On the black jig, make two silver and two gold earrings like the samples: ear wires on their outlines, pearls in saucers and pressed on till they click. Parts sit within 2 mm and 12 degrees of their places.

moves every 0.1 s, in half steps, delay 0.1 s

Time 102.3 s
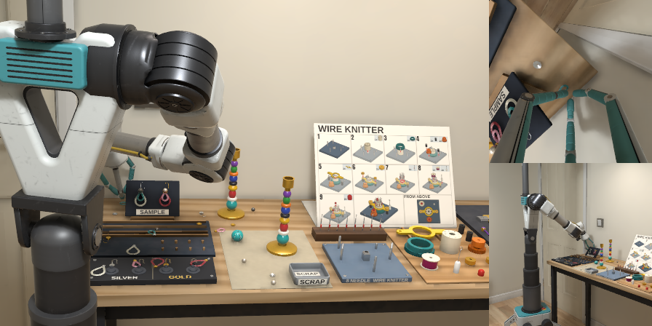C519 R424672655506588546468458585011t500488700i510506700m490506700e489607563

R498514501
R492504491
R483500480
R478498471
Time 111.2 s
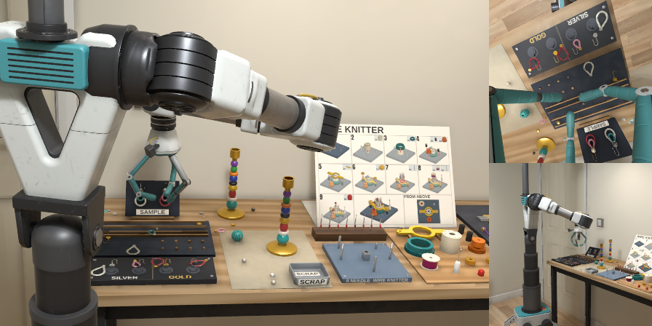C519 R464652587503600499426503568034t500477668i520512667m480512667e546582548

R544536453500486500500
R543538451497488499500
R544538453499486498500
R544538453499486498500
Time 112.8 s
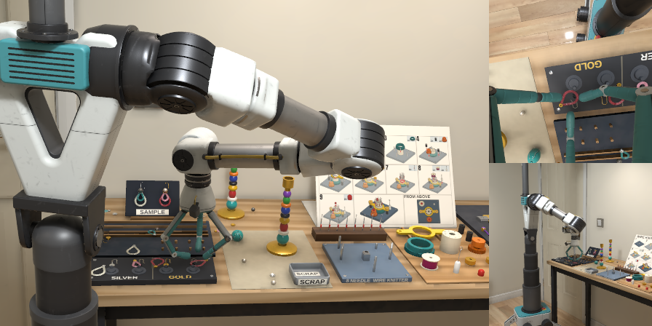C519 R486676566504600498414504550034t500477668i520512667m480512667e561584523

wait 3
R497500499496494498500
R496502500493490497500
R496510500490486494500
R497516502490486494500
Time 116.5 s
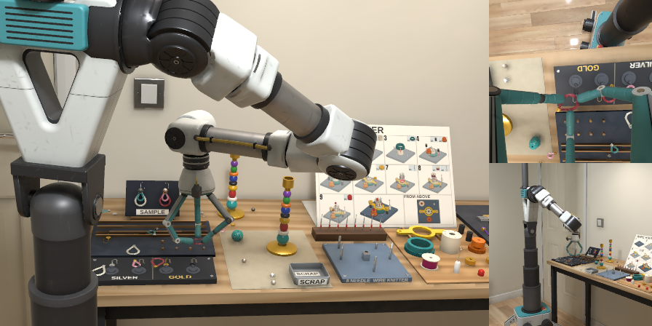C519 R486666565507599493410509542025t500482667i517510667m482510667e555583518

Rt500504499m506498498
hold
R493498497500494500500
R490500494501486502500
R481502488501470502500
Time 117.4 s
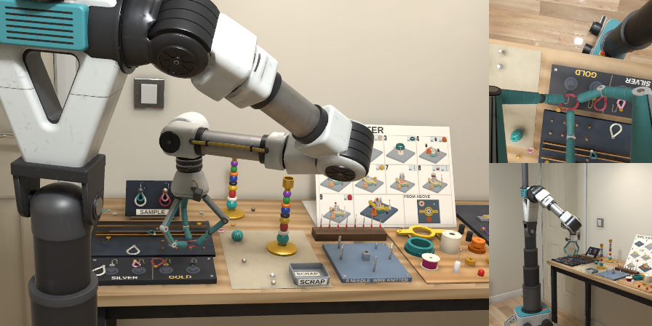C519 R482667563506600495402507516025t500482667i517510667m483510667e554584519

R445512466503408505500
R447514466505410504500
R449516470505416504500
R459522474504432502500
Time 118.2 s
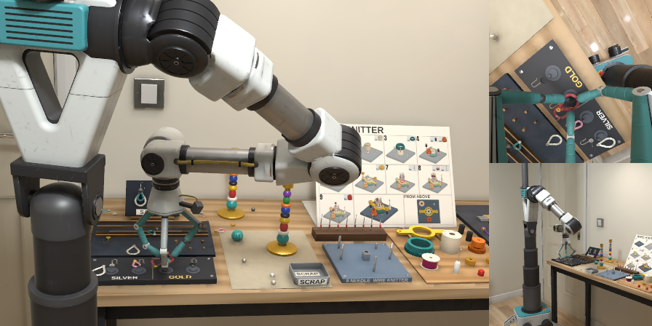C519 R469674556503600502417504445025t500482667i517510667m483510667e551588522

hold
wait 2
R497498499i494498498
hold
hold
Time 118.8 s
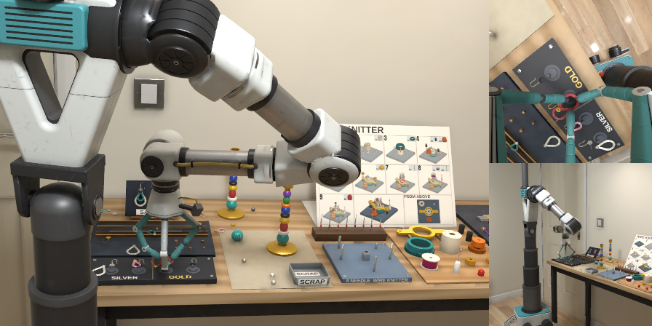C519 R469675556503600502417504444025t500483667i517510667m483510667e550588522

hold
R497506499
R497512499500502500500
R497518499
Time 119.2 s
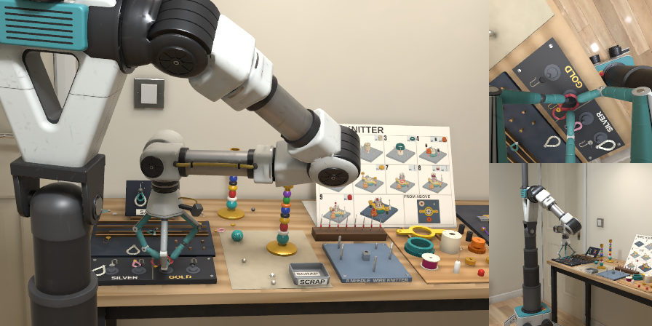C519 R469675556503600502417504444025t500483667i517510668m483510667e550588522

R497522499
R497524499
R499522498
hold
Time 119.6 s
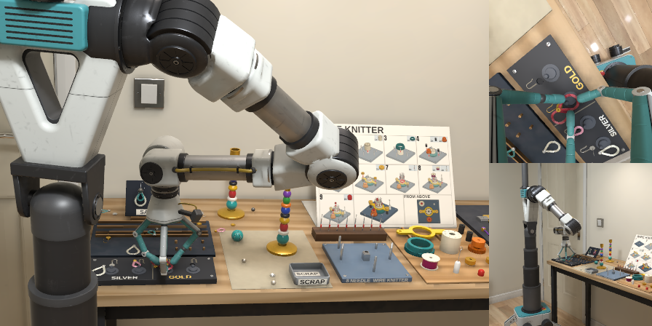C519 R469679556503600502417504445025t500483667i517510668m483510667e549589522

R497508499
hold
hold
hold
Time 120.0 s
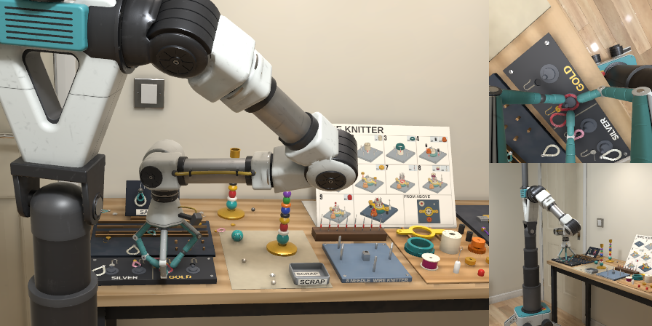C519 R469680556503600502417504445025t500483667i517510668m483510667e549590521

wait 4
Rt500502499i497499499m503499499
Rt500501500i499500500m501500500
Rt500499500i501500500m499500500
Rt500498500i502501500m498501500
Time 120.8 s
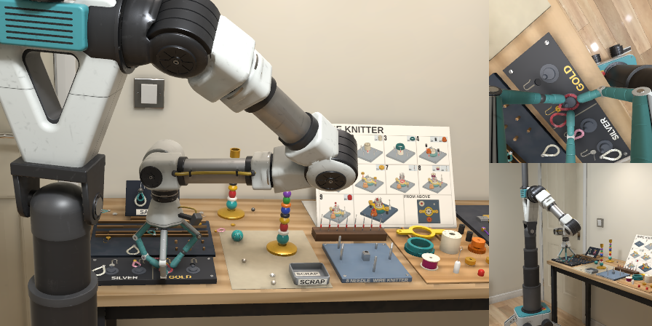C519 R469680556503600502417504445025t500483667i517510668m483510667e549590521

Rt500497500i503501500m497501500
Rt500496500i503502500m497502500
hold
Rm498501500
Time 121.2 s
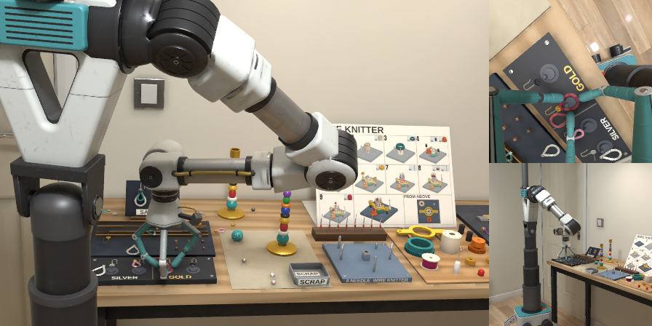C519 R469680556503600502417504445032t500479667i520512668m480512667e549590521

R498492497
R498478497
R496466498500494500500t500503500i496497499m504498500
R493458500497480499500
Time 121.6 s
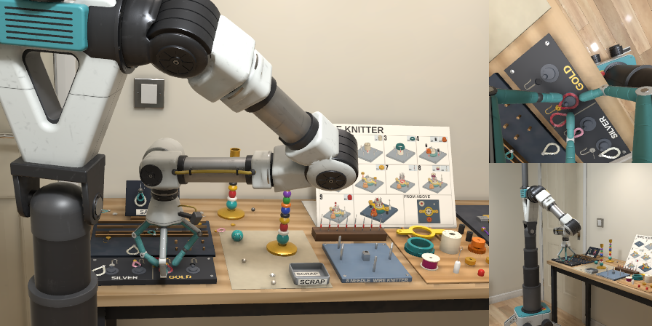C519 R469679556503600502417504445034t500478667i520512668m478512667e549590521

R484460500495458499500i497498500m504498500
R475470501491434496500t500502499i498499499m502499499
R466482502487414498500t500505498i496497498m504497498
R462488502485404498500t500500501i499500500m501499500
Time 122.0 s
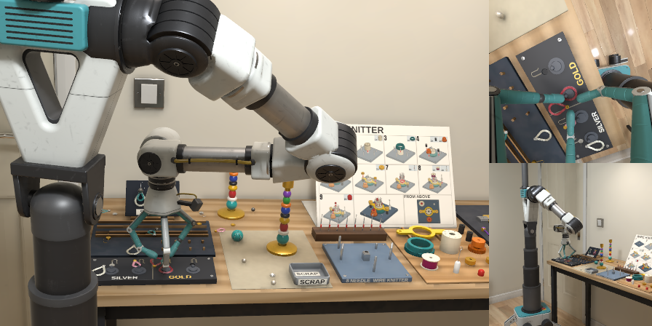C519 R467673556504600500432502427025t500482667i516509667m483510667e549587525

R462490502483398499500t500498501i501501501m500500501
R462490502484396500500
R462492502483396503500
R462492502481396504500
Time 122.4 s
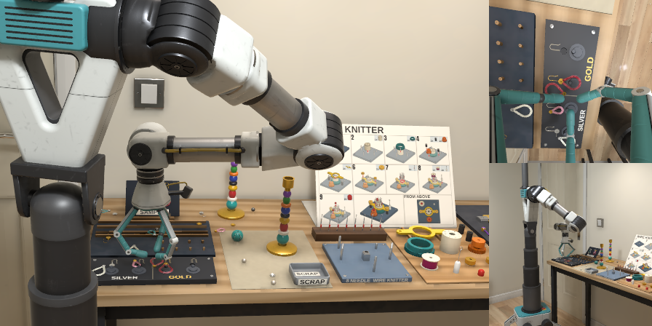C519 R461672556506600494480495402025t500481667i516510667m484509667e544585536

R463492501482400506500
R464492503482406506500
R469498500485420506500
R478506499487440505500
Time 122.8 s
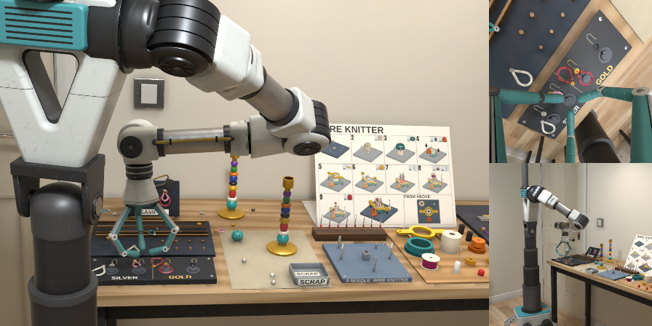C519 R456671556508599488533486407025t500481667i516510667m484509667e538582546

R486510497491462505500
hold
hold
R497500499500496500500
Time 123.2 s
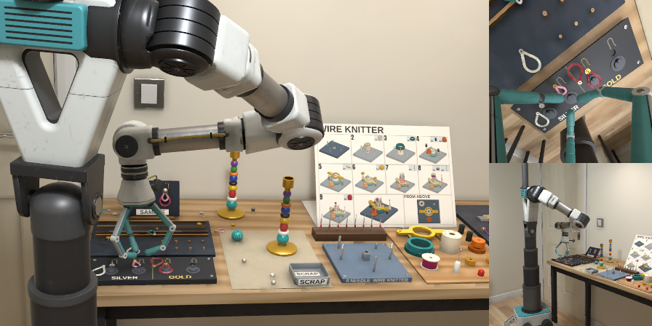C519 R454672556509599485553483417025t500481667i516510667m484509667e535580550

R497500499
hold
hold
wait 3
R500514496
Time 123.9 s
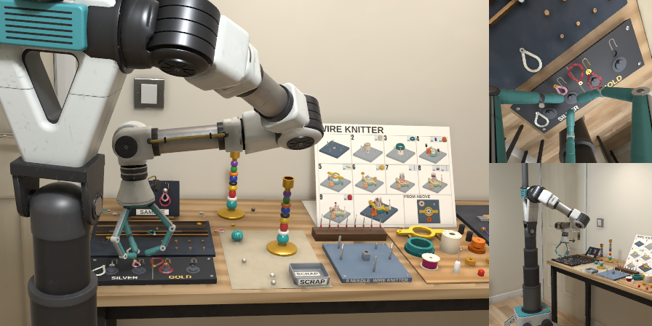C519 R454673556509599485554483417025t500481667i516510667m484509667e534580551

R503530493
R502540492
R502538492
R500526496
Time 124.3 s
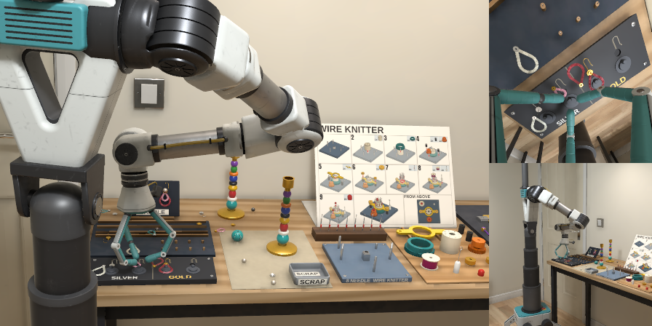C519 R454677555509598485554483417025t500481667i516510667m484509667e534582550

R497514499
R488504503
R476500507
R467498511
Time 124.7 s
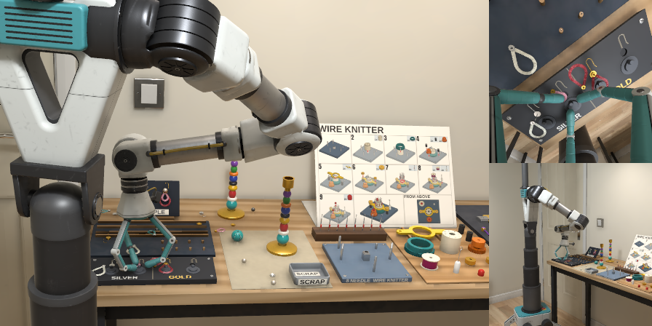C519 R454680555509599485554483417025t500481667i516510667m484509667e533583549

R463498513
R470498509
R482496506
R492486502
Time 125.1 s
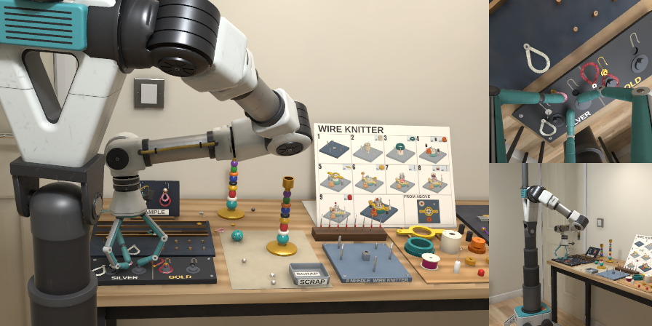C519 R449680557509598485554483417025t500481667i516510667m484509667e529584552

R497474502
R496464500
R496462500
R497470499
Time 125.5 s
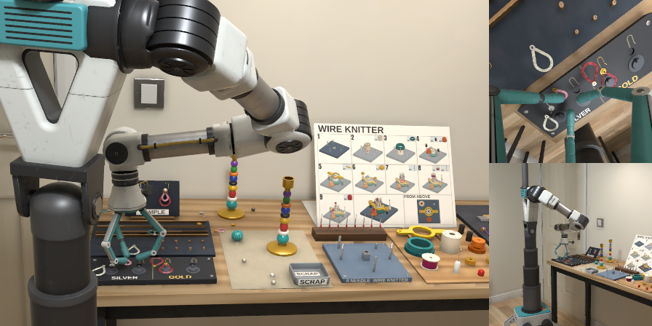C519 R448676558509599486554483417025t500481667i516510667m484509667e529583553

hold
hold
hold
hold
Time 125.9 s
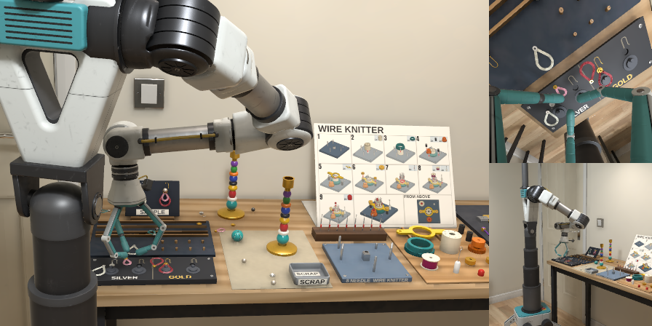C519 R448674558509599485554483417025t500481667i516510667m484509667e529582553

hold
hold
R497498499
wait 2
R497484499
R496472500500498500500
R495468503503482505500
R494476506507462512500
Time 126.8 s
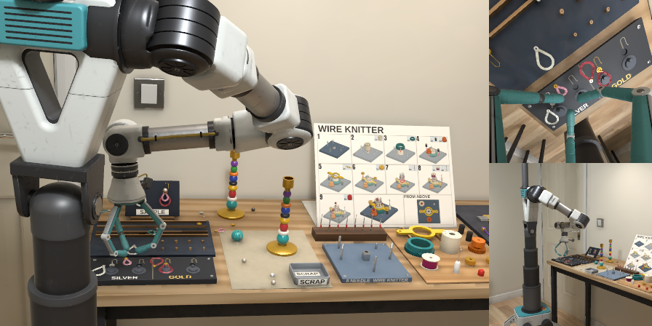C519 R448672558509599485554483417025t500481667i516510667m484509667e530581554

R492490507511436519500
R492500507513420522500
R492508507518412522500
R493514509520416521500
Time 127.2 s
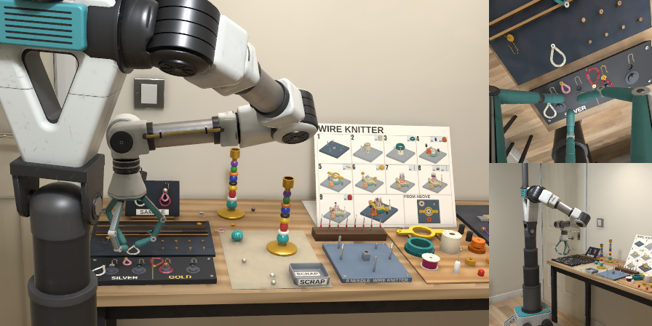C519 R447670559504600492575492435025t500481667i516510667m484509667e532578554

R493528504515434514500
R495536503511458510500
R496530500506478506500
R497518499
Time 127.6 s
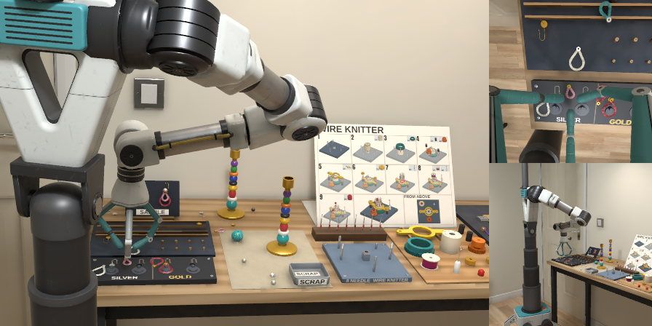C519 R446673561496600500595504468025t500481667i516510667m484509667e535576553

hold
hold
hold
hold
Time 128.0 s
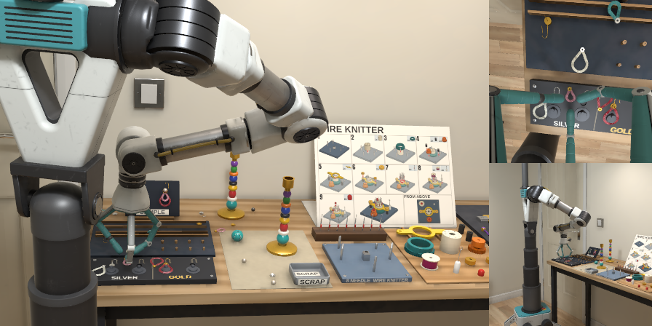C519 R445676562495600501596505472025t500481667i516510667m484509667e536577552

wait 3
R497510499
R497520499499500498500
R498528497
R499530498
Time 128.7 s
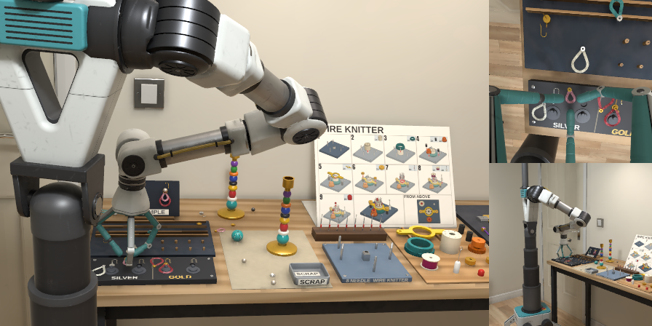C519 R445678561495600501596505472025t500481667i516510667m484509667e535577552

R499522498
hold
hold
Rt500503500i498498500m502499500
